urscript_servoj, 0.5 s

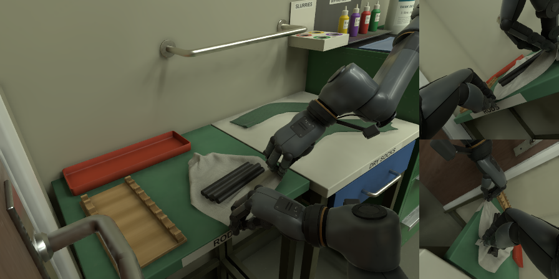R joints 58 58 -95 131 11 -44 30, 422 6 44, 40 -8 -91, 19 98 0, 0, tips 15 43 124, 24 51 125, 6 53 126, -13 48 121. L joints -24 37 -47 118 -77 -62 101, 397 167 16, 62 18 -77, -74 -20 -64, 0, tips 16 -40 124, 24 -51 125, 6 -51 126, -13 -47 121. Torso joints 626. Camera 125 480 425, 66 -58 -48, -69 -72 -7
servoj([1.0081, 1.0046, -1.6624, 2.2942, 0.1969, -0.7678, 0.5208]) # right
rq_move(255) # right
set_thumb([0.015, 0.043, 0.124]) # right
set_index([0.024, 0.051, 0.125]) # right
set_middle([0.006, 0.053, 0.126]) # right
set_ring([-0.013, 0.048, 0.121]) # right
servoj([-0.4216, 0.6423, -0.8259, 2.0537, -1.3481, -1.0785, 1.7545]) # left
rq_move(255) # left
set_thumb([0.016, -0.040, 0.124]) # left
set_index([0.024, -0.051, 0.125]) # left
set_middle([0.006, -0.051, 0.126]) # left
set_ring([-0.013, -0.047, 0.121]) # left
set_torso([0.626])

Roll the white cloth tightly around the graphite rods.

servoj([1.0073, 1.0051, -1.6621, 2.2948, 0.1957, -0.7684, 0.5216]) # right
set_thumb([0.023, 0.082, 0.104]) # right
set_index([0.022, 0.028, 0.114]) # right
set_middle([0.006, 0.039, 0.119]) # right
set_ring([-0.012, 0.047, 0.121]) # right
servoj([-0.4304, 0.6532, -0.8031, 2.1128, -1.2977, -1.0709, 1.6983]) # left
rq_move(254) # left
set_thumb([0.022, -0.078, 0.103]) # left
set_index([0.022, -0.027, 0.113]) # left
set_middle([0.006, -0.037, 0.118]) # left
